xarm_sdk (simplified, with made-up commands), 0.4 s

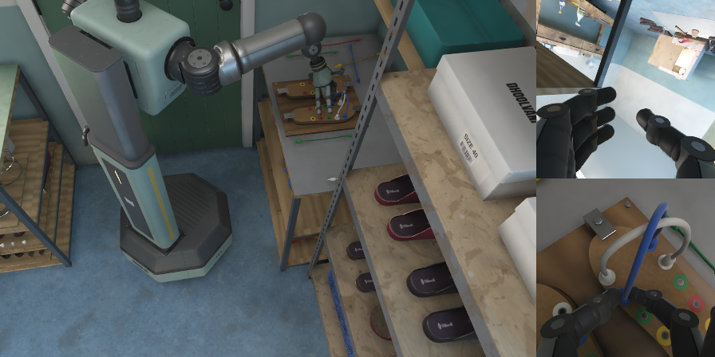R 572 -448 841, -1 -57 -82, -98 -16 12, 5, tips 0 -14 143, 23 92 137, 0 9 145, -23 95 135. L -80 305 652, -99 -9 -6, 11 -95 -30, 22, tips 0 21 145, 23 -19 147, 0 -19 147, -23 -19 147. Base. Camera -578 -866 2089, 46 28 -84, 57 -82 4
right.set_servo_cartesian([572.1, -447.9, 840.6, 171.7, -34.0, -76.0])
right.set_gripper_position(35)
right.move_thumb(0.0, -13.7, 143.1)
right.move_index(23.0, 92.1, 137.3)
right.move_middle(0.0, 9.2, 145.2)
right.move_ring(-23.0, 95.2, 135.4)
left.set_servo_cartesian([-79.6, 305.0, 651.8, -101.5, 72.3, 84.4])
left.set_gripper_position(147)
left.move_thumb(0.0, 20.7, 145.1)
left.move_index(23.0, -18.8, 146.8)
left.move_middle(0.0, -18.8, 146.8)
left.move_ring(-23.0, -18.8, 146.8)
base.move(0.0, 0.0, 0.0)

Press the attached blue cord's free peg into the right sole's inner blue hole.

right.set_servo_cartesian([564.3, -433.4, 883.4, 172.7, -27.0, -69.1])
right.set_gripper_position(153)
right.move_thumb(0.0, -20.3, 145.2)
right.move_index(23.0, 102.4, 129.0)
right.move_middle(0.0, 19.0, 147.2)
right.move_ring(-23.0, 103.0, 128.4)
left.set_servo_cartesian([-79.8, 305.0, 651.9, -101.7, 72.3, 84.2])
left.move_thumb(0.0, 21.3, 145.1)
left.move_index(23.0, -18.5, 147.0)
left.move_middle(0.0, -18.5, 147.0)
left.move_ring(-23.0, -18.5, 147.0)
base.move(-0.1, 0.0, 0.0)
